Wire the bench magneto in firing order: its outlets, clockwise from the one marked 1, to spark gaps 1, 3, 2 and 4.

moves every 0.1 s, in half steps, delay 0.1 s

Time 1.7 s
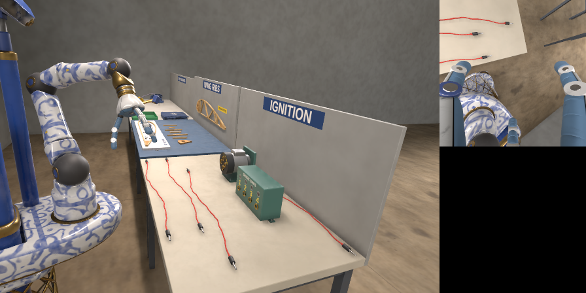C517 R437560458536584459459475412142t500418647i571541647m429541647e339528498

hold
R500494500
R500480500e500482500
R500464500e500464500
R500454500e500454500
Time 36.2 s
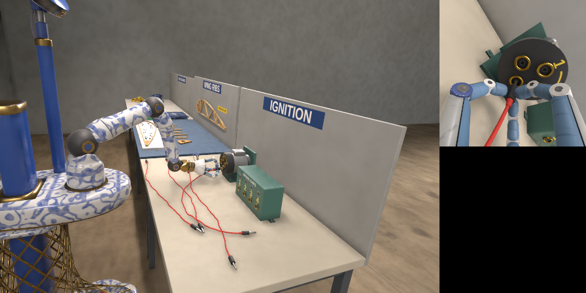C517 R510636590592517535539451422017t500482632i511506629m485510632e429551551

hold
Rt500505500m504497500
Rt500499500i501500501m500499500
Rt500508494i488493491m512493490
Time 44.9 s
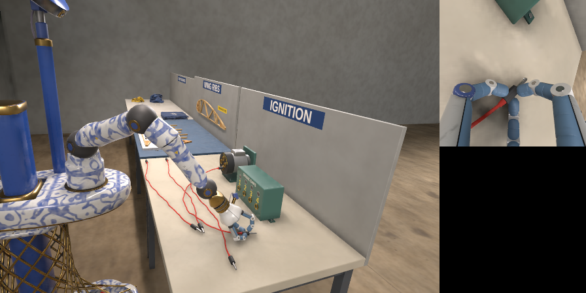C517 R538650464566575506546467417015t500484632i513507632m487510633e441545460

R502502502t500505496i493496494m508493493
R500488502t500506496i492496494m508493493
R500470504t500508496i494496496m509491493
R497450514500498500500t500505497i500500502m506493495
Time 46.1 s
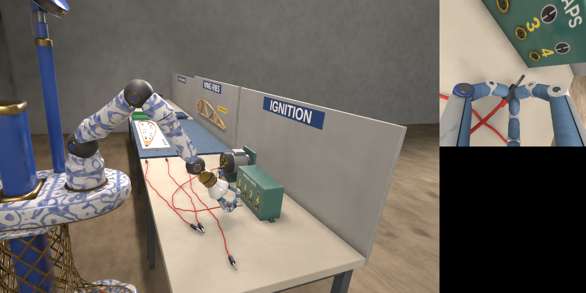C517 R523636494566574516557466425012t500484632i509505630m488510633e434524480

R470506595500488500500i499499500e502490561
R498510590500488500500m505490494e512506554
R524512577500492500500e522520543
R537512552502496500500e523524529
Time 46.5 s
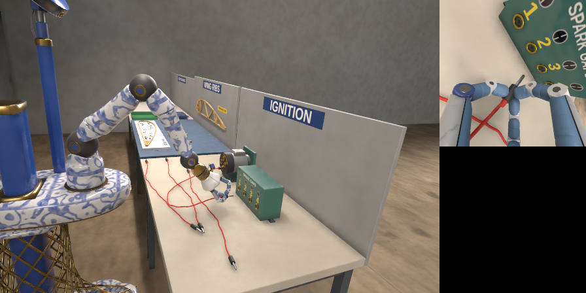C517 R519637514565573522563465430012t500484632i509505630m488509633e437525492

R537510530e520524516
R523504512i500499500e511514507
Re502504500
hold
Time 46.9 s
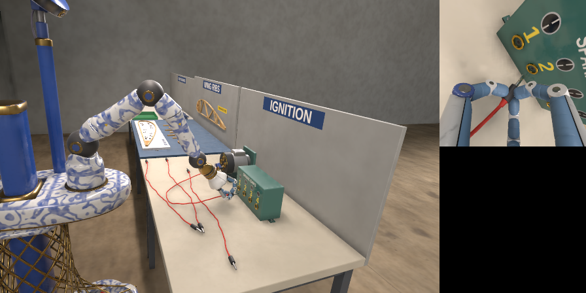C517 R525639520564573523563466431012t500484632i509505630m488509633e439528494

hold
R512502501500506498500i500500501
R522504504500510496500
R527502509
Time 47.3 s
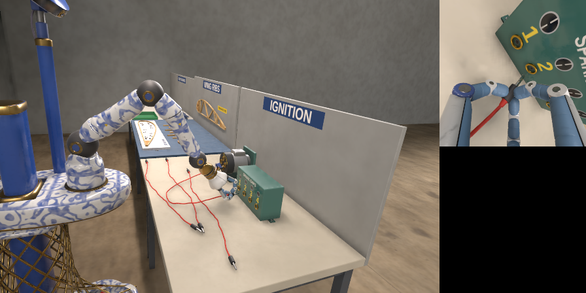C517 R527639520566572522561466429012t500484632i509505631m488509633e440529497

R527500509500502498500
R523500507
R517500506500500498500
R514500505503500486500
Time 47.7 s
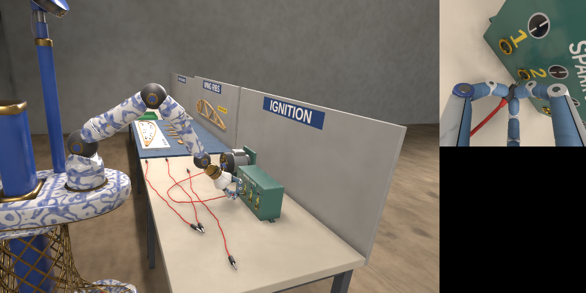C517 R533639522567571521559465428012t500484632i510505631m488509633e442532498

R510500503509498475500
R506500503511498469500
R504500500512498467500t500505497i498499498m504493496
R504500502510498467500t500504497i499500498m504494496
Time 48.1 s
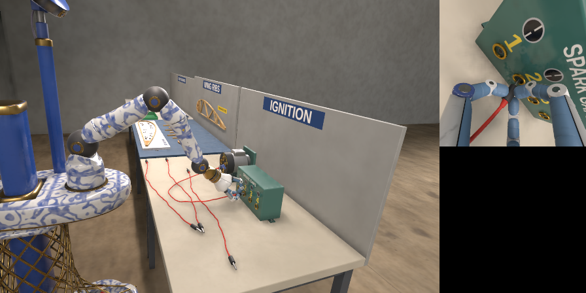C517 R535639523578557525554459426012t500484632i509505631m488508633e445536498

R502500500509498471500t500505497
R502500500506498481500t500506497i499500499m506493495
Rt500507496i498499498m507493494
Rt500506496i499499499m506493495
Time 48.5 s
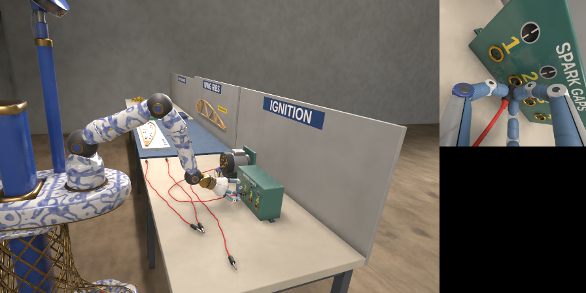C517 R535639523586541529547454425012t500484632i508505629m487508633e447541498

Rt500507496i499499499m506493494
R502500500502500498500t500505497m505494496
R500502500505498488500t500502499m502498499
R500506500509498475500t500499500i501501500m499500500
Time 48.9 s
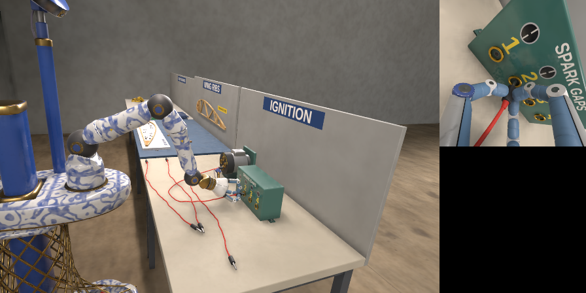C517 R535639523587539530546454424011t500484632i507504628m487509632e448542497

R500512498509498469500t500498500i502501500m499501500
R498516498509498471500t500498500i503502501m498501500
R498514498506498483500
Rt500499500
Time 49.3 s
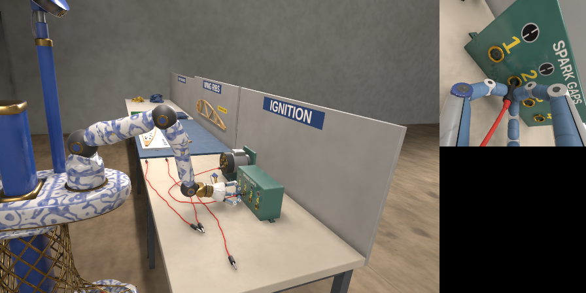C517 R535640523592519533538450422016t500482632i511506629m486510633e453553495

Rt500501500i499500499
R500502500500500500500i498499499
hold
Rt500503500i503502503m502497500
Rt500505500m504496500
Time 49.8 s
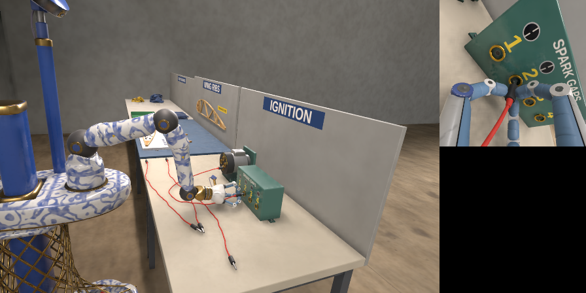C517 R535641523593517534538450422017t500482632i512507629m485510633e453554495

Rt500501500
R502500500t500499500m505497500
Rt500505497i494497497m506496495
Rt500515490i483490487m516490485
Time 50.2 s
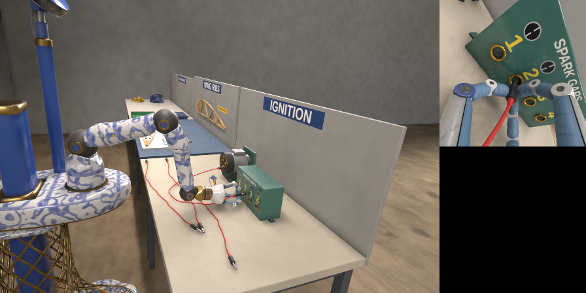C517 R535641523593518533538450422015t500484633i514508632m489506633e453554495

Rt500517489i481489484m518490483
Rt500516488i480488482m518489482
Rt500517487i477486479m520487480
Rt500519485i475485475m522485477
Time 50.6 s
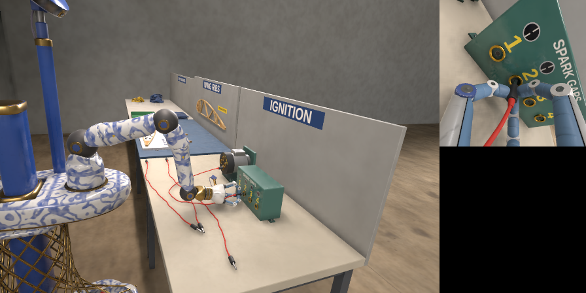C517 R535641523593517534538450422011t500487632i513508632m491507631e453554495

Rt500521482i473483471m524484473
Rt500522481i472483469m525484471
R502502500
R506500503
R510498503
R515498506
R521498508
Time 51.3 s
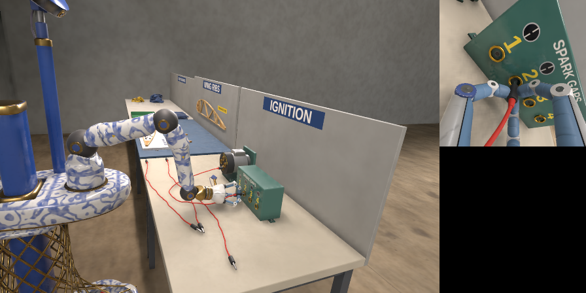C517 R536640523593517534538450422011t500487631i513508632m491507631e453554495

R523498508
R525498509
R529500509
R531500509
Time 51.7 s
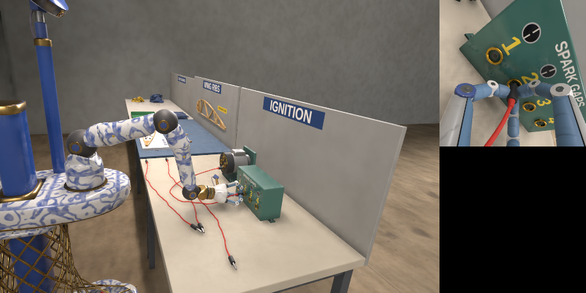C517 R539640525593518534538450422011t500487631i513508631m491506631e454555496

R523498508
R525498509i472484471m526484470
hold
hold
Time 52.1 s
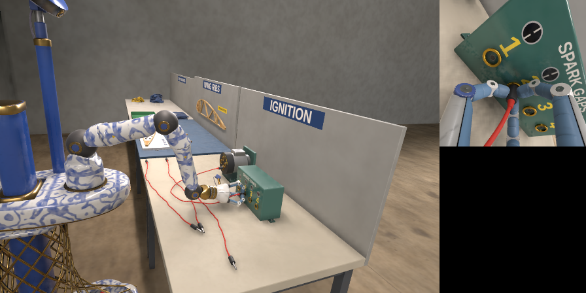C517 R540640525592518534538450422011t500486631i513508630m491506630e454555496

R521498506t500518488i477487481m521487480
R519498506t500506496i491495495m509495494
R515498506t500499500i499500500m501500500
R512498503t500499500i501501500m499501500
R498496500t500498501
R477492492t500498500i503502501m498501500
